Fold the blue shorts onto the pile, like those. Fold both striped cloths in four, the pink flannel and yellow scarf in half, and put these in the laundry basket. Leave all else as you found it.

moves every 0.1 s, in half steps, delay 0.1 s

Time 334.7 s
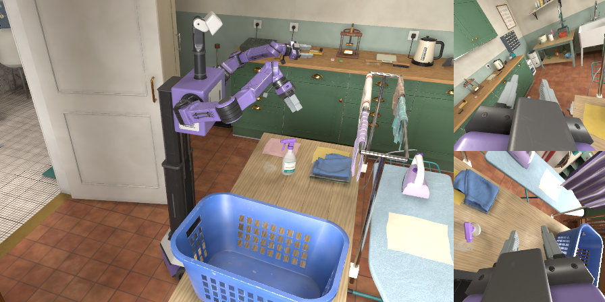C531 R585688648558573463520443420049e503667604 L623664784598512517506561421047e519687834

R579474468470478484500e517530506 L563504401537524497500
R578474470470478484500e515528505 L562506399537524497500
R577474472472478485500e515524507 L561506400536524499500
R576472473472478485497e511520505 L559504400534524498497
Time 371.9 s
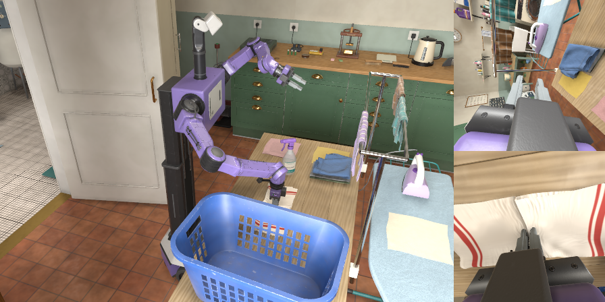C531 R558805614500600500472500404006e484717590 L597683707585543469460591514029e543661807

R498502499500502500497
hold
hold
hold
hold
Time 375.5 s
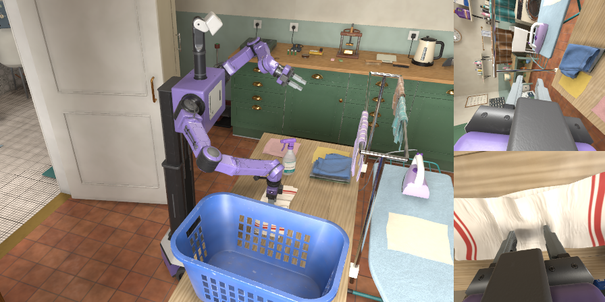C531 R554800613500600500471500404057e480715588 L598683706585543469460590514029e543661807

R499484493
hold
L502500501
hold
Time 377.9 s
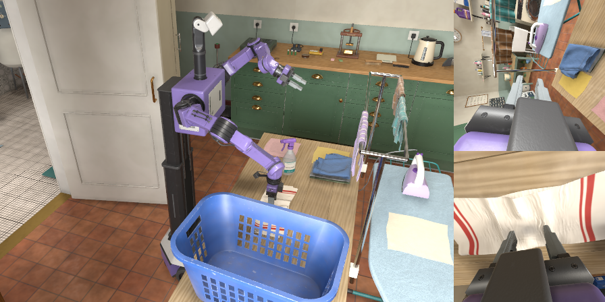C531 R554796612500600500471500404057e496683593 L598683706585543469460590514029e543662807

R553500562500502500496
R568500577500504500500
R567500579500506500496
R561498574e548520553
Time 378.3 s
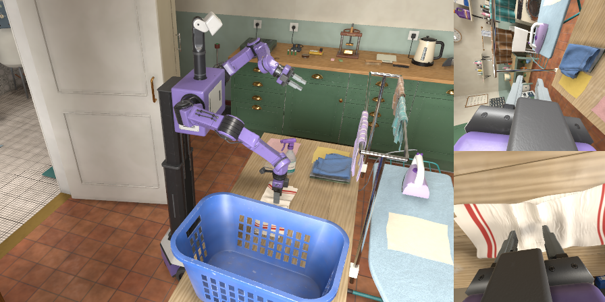C531 R563797623500600500470500405051e504684600 L598683707585543469460590514029e543662807

R552498568500504500500
R547500561
R543504555501504498495
R537516552
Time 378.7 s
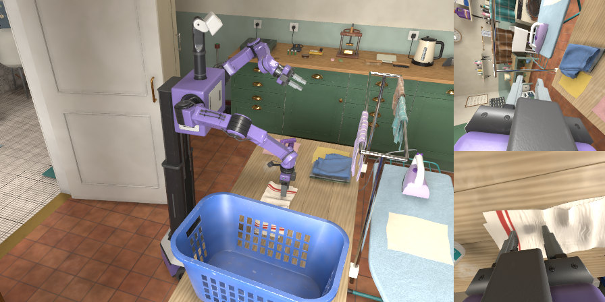C531 R574797637500600500467500406046e514689612 L597683706585543469460591514029e543662807

R531526547
R522530534
R513526519
R504522506
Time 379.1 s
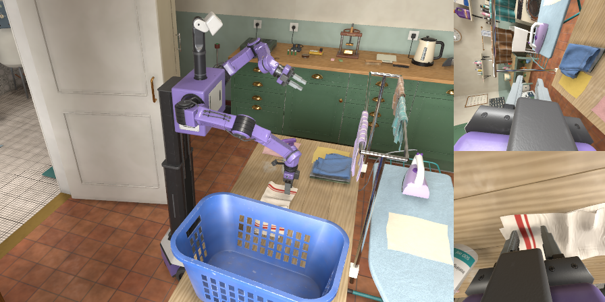C531 R579802644500600500466500406046e518694619 L598683707585543469460590514029e543662807

R502520501
R498516499
R500510500
hold
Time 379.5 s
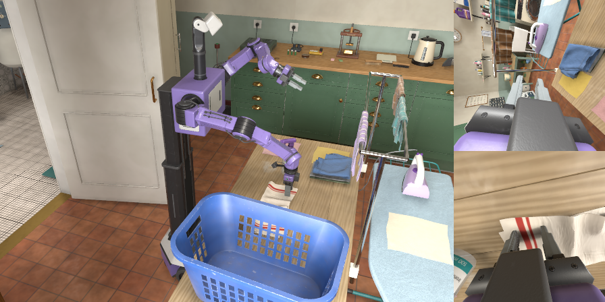C531 R579805644500600500466500406046e518696620 L598683707585543469460590514029e543662807

R499502502500500500497
R496502505e499504497
R491502509e498504495
R486502516e499496497
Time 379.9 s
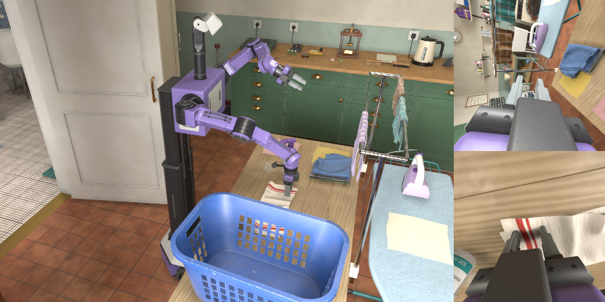C531 R578805644500600500466500406044e518696620 L598683707585543469460590514029e543662807

R483502518
R482502520
R486502516
R491502511499500502503
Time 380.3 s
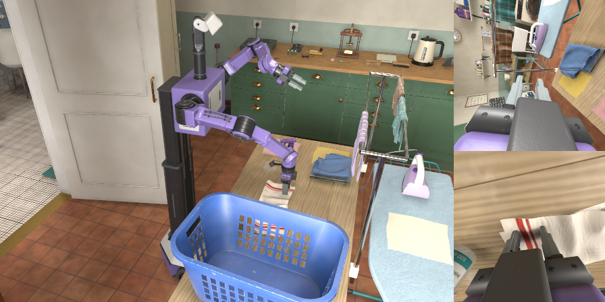C531 R575805648501600500466500406044e518695620 L597683707585543469460591514029e543662807

R496500505
R496488500
R495474496500500500497
R492458490
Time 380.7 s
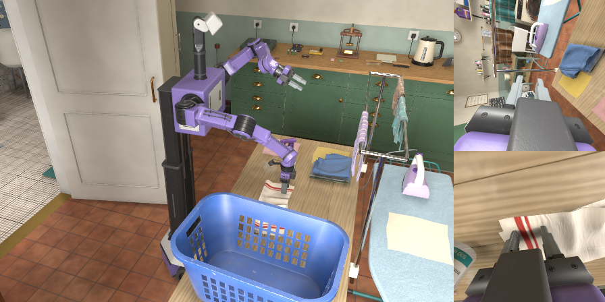C531 R575803648500600500466500406043e518693619 L598683707585543469460590514029e543662807

R489452482500500500504
R484462468502498501500
R480476453e473482454
R474488433502498501500
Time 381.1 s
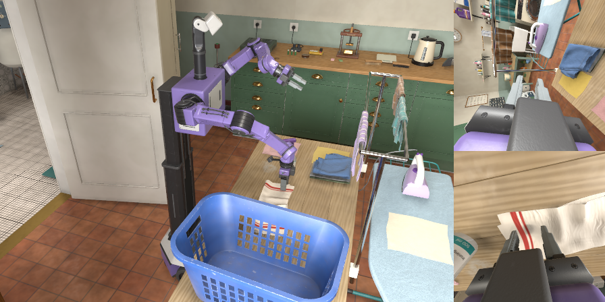C531 R572796643500600500467500406047e515686614 L598683707585542469460591514029e543662807

R470490418500498500500
R463492404500498500500
R458494395500498500503e446492436
R457494388500498500500e440496435
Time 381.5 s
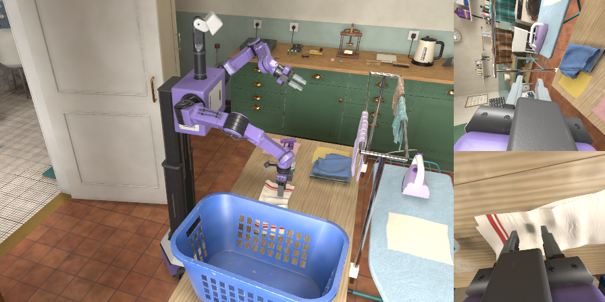C531 R565794626501600501468501405050e506683602 L598683707585543469460590514029e543662807

R454496384500498500500e436500438
R457496383500498500500e436502444
R456496385502498501500
R458498390
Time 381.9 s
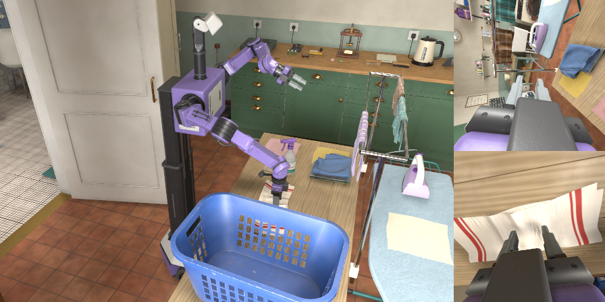C531 R557793604501600501469502405050e494684591 L598683706585543469460591514029e543662807

R462498397500498500503
R466498407500498500500
R470500418500496500500e460512477
R474508428e466516482
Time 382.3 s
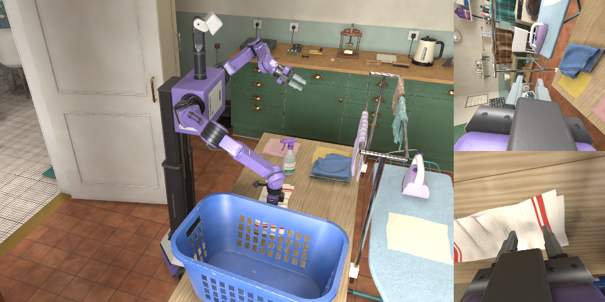C531 R550793586501600502471502404053e485685586 L598683707585543469460590514029e543662807

R478516437500498500500e477522487
R481528445503498499500
R482536452
R487528470
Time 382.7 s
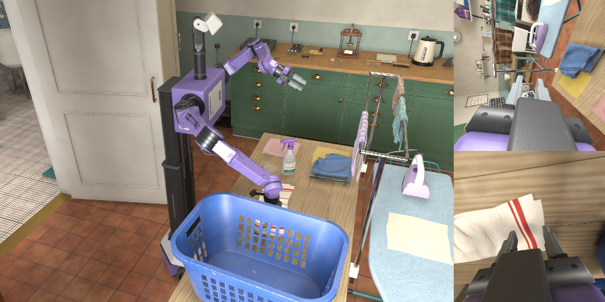C531 R547797575501600504472504404053e481690584 L598683707585543469460590514029e543662807

hold
hold
hold
hold
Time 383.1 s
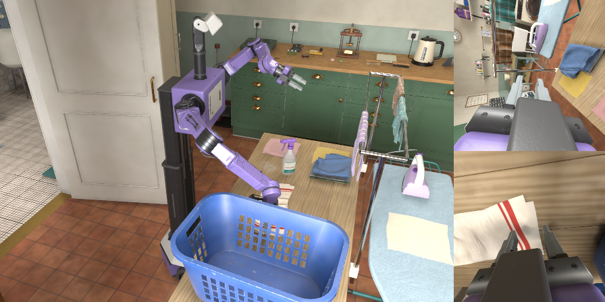C531 R546799573501600503472504404053e481691584 L598683707585543469460590514029e543662807

hold
R498510499500494500500
R496520500500490500496
R496526500500486500500
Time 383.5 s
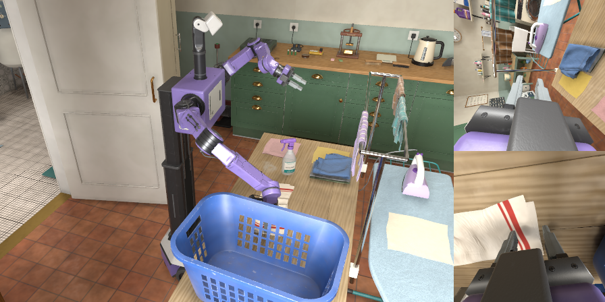C531 R545801573501600503475504403049e482692584 L598683707585543469460590514029e543662807

R497524501500488500500
R497520501500492500500
R498514499500496500500
R498508499
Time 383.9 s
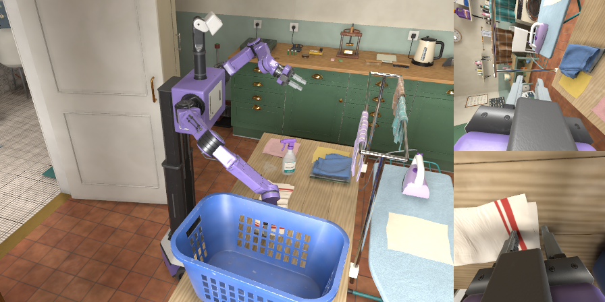C531 R545805573501600504481504402049e483694584 L598683707585543469460590514029e543662807

R500504500
hold
hold
R500502504500500500495
R501502507
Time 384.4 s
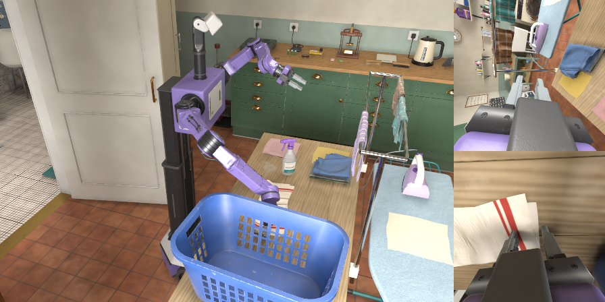C531 R545805573501600504481504402048e483694584 L597683707585543469460591514029e543662807

R501502507500500500495
R502502510
R502502510500500500495
R502502510
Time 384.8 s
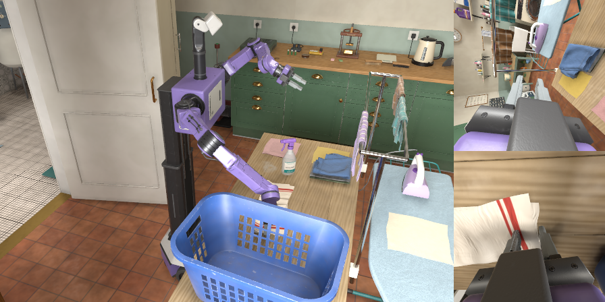C531 R545805575501600504481504402035e483694585 L597683707585543469460591514029e543662807

R500502509500500500495
R500502509
R500502509500500500495
R502502510
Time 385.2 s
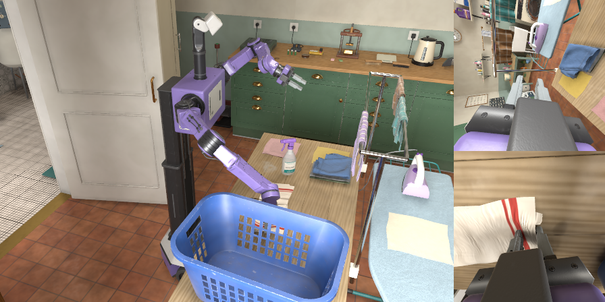C531 R546805577501600504481504402025e484693585 L598683707585543469460591514029e543662807

R502502510499500502495
R502502510
R500502509500500500495
R501502507
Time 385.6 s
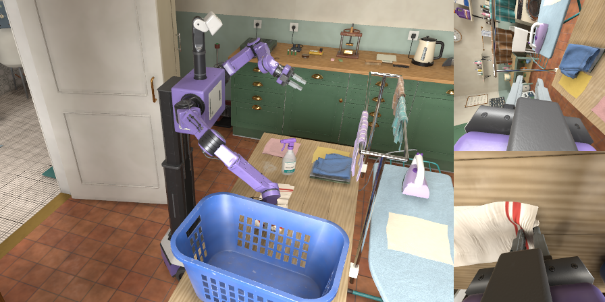C531 R546805578501600504481504402016e484693585 L598683707585543469460591514029e543662807

R500502504500500500495
hold
R499502502500500500495
hold
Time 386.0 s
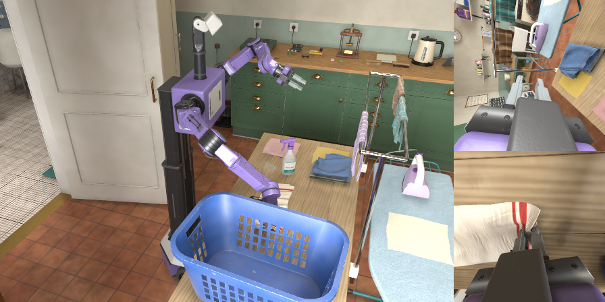C531 R546805579501600504481504402013e485693585 L597683707585543469460591514029e543662807

R500502500500500500496
R500502500500500500504
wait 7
R500500500
hold
R500498500
R499492502
R500474504497500501500e487486494
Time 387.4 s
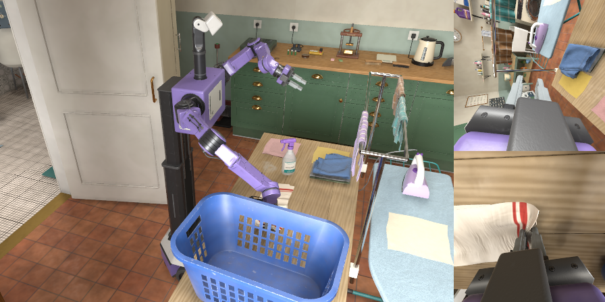C531 R546804579501600504481504402013e484693585 L598683707585543469460590514029e543662807

R502452510
R506434516496502500500
R507428523
R509430533497502501500
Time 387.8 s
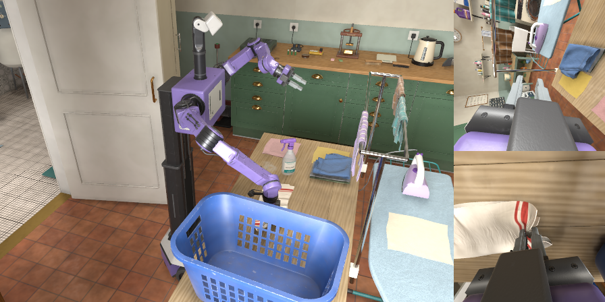C531 R547794582501600501481501402013e481686584 L598683707585543469460591514029e543662807

R510434540497500503500
R513440548497500503500e502466505
R514446551
R509466537497502501500
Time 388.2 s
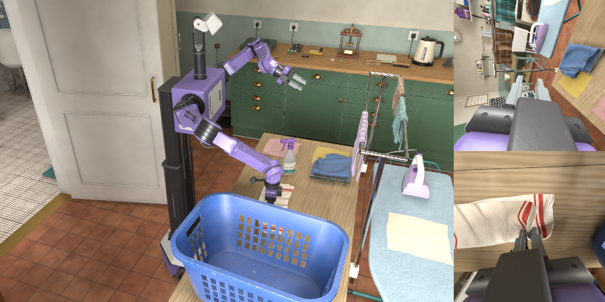C531 R549782590500600499480499402013e481679584 L598683707585543469460590514029e543662807

R505484518
hold
R500500500
hold
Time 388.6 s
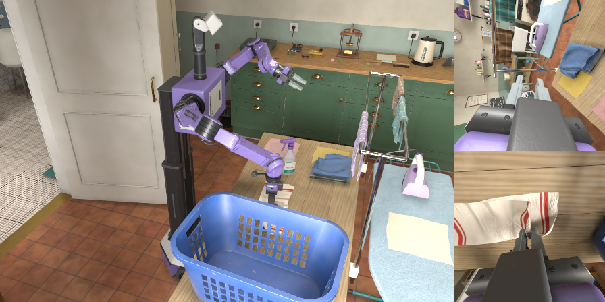C531 R550780592500600498480498402013e481677585 L598683707585543469460590514029e543662807

hold
hold
hold
R506488520
R513476539497500501500
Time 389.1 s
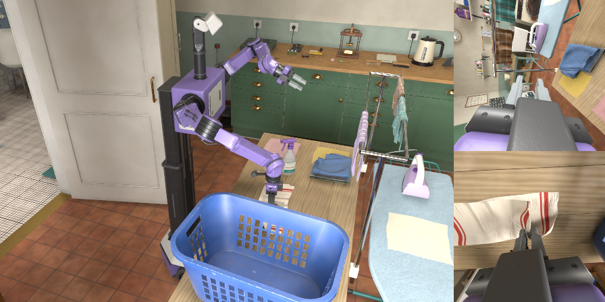C531 R550780593500600498480498402013e481677585 L598683707585543469460590514029e543662807

R517470554496500500500
R517470559495500502500e527480519
R516474565495500502500
R519478568495502502500
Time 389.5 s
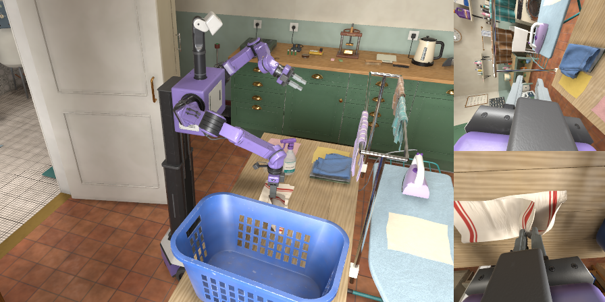C531 R553774604499600495480495402013e486672589 L598683707585543469460590514029e543662807

R520488571495502502500
R522494576496502500500
R523502583496500500500e552490544
R525506589496500500500e557498548
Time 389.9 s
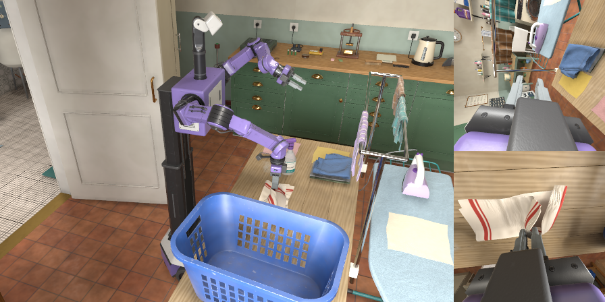C531 R557773618498600491479491403013e495669596 L598683707585543469460590514029e543662807

R527512590495500502500e559504554
R526516587496502500500e559506558
R524524586496502500500e556510561
R522530581496502500500e555518563
